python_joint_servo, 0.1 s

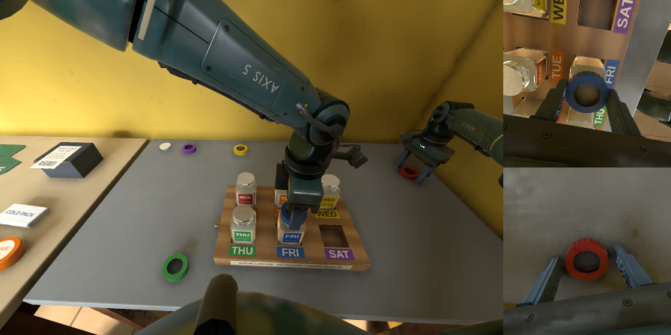R joints 84 54 -96 30 -82 83 -120, 508 -608 15, -1 1 -100, 100 10 -1, 70. L joints 137 -17 -122 92 -35 55 152, 329 -128 125, 0 -1 -100, -97 25 -1, 52. Torso joints 288. Base. Head -8 41. Camera 113 -11 444, 75 -10 -66, -13 -99 0
right.servo_j([1.474, 0.944, -1.673, 0.526, -1.440, 1.441, -2.092])
right.gripper.move(0.070)
left.servo_j([2.387, -0.298, -2.125, 1.601, -0.607, 0.960, 2.651])
left.gripper.move(0.052)
torso.move(0.288)
base.move(0.000, 0.000, 0.000)
head.move(-0.134, 0.717)

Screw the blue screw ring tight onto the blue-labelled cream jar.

right.servo_j([1.473, 0.943, -1.673, 0.524, -1.440, 1.441, -2.093])
left.servo_j([2.374, -0.295, -2.120, 1.601, -0.624, 0.962, 2.609])
left.gripper.move(0.042)
